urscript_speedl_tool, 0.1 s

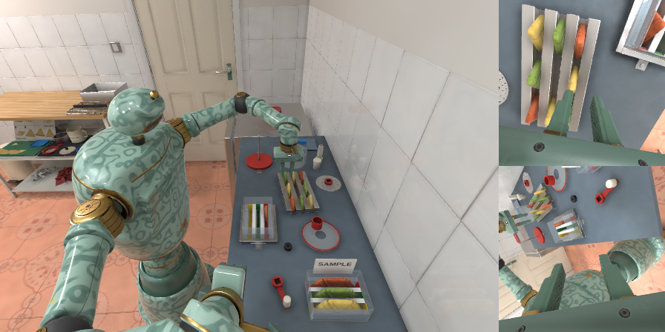R -40 483 260, 12 70 70, -14 71 -69, 46. L 133 657 828, 0 100 -2, -100 0 -3, 25. Base. Camera 790, -2 59 80, 100 4 0

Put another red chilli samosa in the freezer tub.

speedl(in_tool([0.000, 0.000, 0.000, 0.00, 0.00, 0.00]), a=5) # right
rq_move(148) # right
speedl(in_tool([-0.208, -0.178, 0.047, -0.05, -0.03, -0.13]), a=5) # left
rq_move(198) # left
set_base([0.000, 0.000, 0.00])
